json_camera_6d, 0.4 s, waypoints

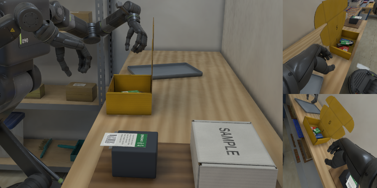R -210 -75 1094, 13 90 41, 80 -34 50, 25, tips 15 27 125, 21 67 125, 4 67 125, -13 67 121, -27 69 109. L -49 -210 1596, -35 93 -7, -73 -22 65, 25, tips 15 -27 125, 21 -67 125, 4 -67 125, -12 -68 122, -27 -69 109. Base. Camera 1302, 1 -95 -32
{"right": {"position": [-0.210, -0.075, 1.094], "rotation": [-0.589, -0.257, 0.766, 0.797, -0.340, 0.499], "gripper": 0.025, "thumb": [0.015, 0.027, 0.125], "index": [0.021, 0.067, 0.125], "middle": [0.004, 0.067, 0.125], "ring": [-0.013, 0.067, 0.121], "little": [-0.027, 0.069, 0.109]}, "left": {"position": [-0.049, -0.210, 1.596], "rotation": [-0.589, -0.280, -0.758, -0.729, -0.221, 0.648], "gripper": 0.025, "thumb": [0.015, -0.027, 0.125], "index": [0.021, -0.067, 0.125], "middle": [0.004, -0.067, 0.125], "ring": [-0.012, -0.068, 0.122], "little": [-0.027, -0.069, 0.109]}, "base": [0.000, 0.000, 0.000]}

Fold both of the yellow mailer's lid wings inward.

{"right": {"position": [-0.212, -0.074, 1.091], "rotation": [-0.588, -0.260, 0.766, 0.798, -0.342, 0.497], "gripper": 0.025, "thumb": [0.015, 0.027, 0.124], "index": [0.021, 0.067, 0.125], "middle": [0.004, 0.067, 0.125], "ring": [-0.013, 0.068, 0.122], "little": [-0.027, 0.069, 0.109]}, "left": {"position": [-0.051, -0.211, 1.592], "rotation": [-0.590, -0.276, -0.759, -0.729, -0.221, 0.648], "gripper": 0.025, "thumb": [0.015, -0.027, 0.125], "index": [0.021, -0.066, 0.126], "middle": [0.004, -0.067, 0.125], "ring": [-0.013, -0.068, 0.122], "little": [-0.027, -0.069, 0.109]}, "base": [-0.001, -0.055, 0.196]}
